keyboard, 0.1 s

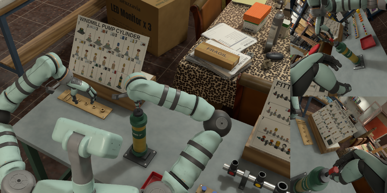R -39 887 887, 0 100 0, 9 0 100, 10, tips 13 28 105, 20 53 106, 6 49 104. L -249 893 910, 0 100 1, -100 0 -7, 46, tips 13 -10 105, 20 -69 105, 5 -69 105. Base. Camera 1214, -1 69 72, 100 1 0

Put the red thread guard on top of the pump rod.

R> index 0 2 0 middle 0 2 0
